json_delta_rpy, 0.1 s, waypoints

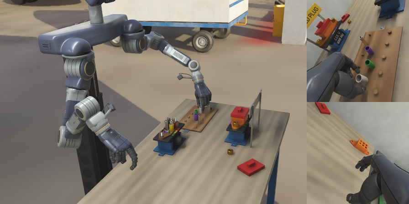R 383 -392 1007, 0 0 -100, 100 1 0, 69, tips 15 5 125, 24 88 126, 6 89 126, -10 40 66, -21 39 60. L 385 375 894, 0 0 -100, -72 70 0, 18, tips 15 -24 124, 15 -70 126, 7 -43 74, -10 -40 66, -21 -39 59. Base. Camera 992 -1176 1668, -47 79 -40, 87 48 -7

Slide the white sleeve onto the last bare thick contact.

{"right": {"position": {"x": 0.1, "y": -0.3, "z": -0.2}, "rotation": {"roll": 0.3, "pitch": -0.1, "yaw": 0.2}, "grip": 0.73, "thumb": {"thumb_x": -0.1, "thumb_y": -0.1, "thumb_z": 0.0}, "index": {"index_x": 0.0, "index_y": 0.2, "index_z": 0.0}, "middle": {"middle_x": 0.0, "middle_y": 0.2, "middle_z": 0.0}, "ring": {"ring_x": -0.1, "ring_y": 0.0, "ring_z": 0.1}, "little": {"little_x": -0.4, "little_y": 0.0, "little_z": 0.1}}, "left": {"position": {"x": 0.1, "y": 0.1, "z": 0.1}, "rotation": {"roll": 0.2, "pitch": -0.1, "yaw": 0.1}, "grip": 0.06, "thumb": {"thumb_x": 0.1, "thumb_y": -7.9, "thumb_z": 0.0}, "index": {"index_x": 0.5, "index_y": 10.2, "index_z": -0.6}, "ring": {"ring_x": -0.1, "ring_y": -0.2, "ring_z": 0.3}, "little": {"little_x": 0.0, "little_y": 0.0, "little_z": 0.7}}, "base": {"forward": 0.5, "left": 0.0, "turn_left": 0.0}}
